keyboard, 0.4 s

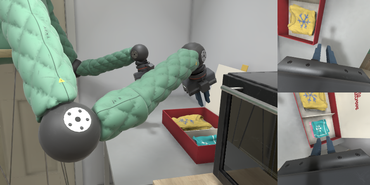R 252 275 902, 35 86 36, 88 -44 20, 18. L 65 329 1194, 29 95 -12, -94 26 -21, 18. Base. Camera 506, 0 26 97, 100 -1 0

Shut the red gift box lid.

R> r1 L> a2 w3
